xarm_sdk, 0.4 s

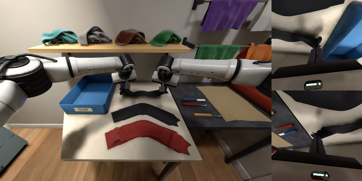R 636 -192 86, 46 -26 -85, 48 88 -1, 3. L 666 91 84, 49 20 -85, -37 93 0, 3. Base. Head 0 38. Camera 156 0 451, 79 0 -61, 0 -100 0
right.set_servo_cartesian([635.8, -191.6, 85.5, -179.5, 31.8, 151.3])
right.set_gripper_position(17)
left.set_servo_cartesian([666.0, 90.9, 84.0, 179.7, 31.6, -158.6])
left.set_gripper_position(22)
base.move(0.0, 0.0, 0.0)
head.move(-0.1, 37.8)

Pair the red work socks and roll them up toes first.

right.set_servo_cartesian([585.8, -190.4, 100.9, -179.3, 31.5, 151.4])
right.set_gripper_position(23)
left.set_servo_cartesian([615.3, 89.9, 99.9, 179.6, 31.3, -158.6])
left.set_gripper_position(23)
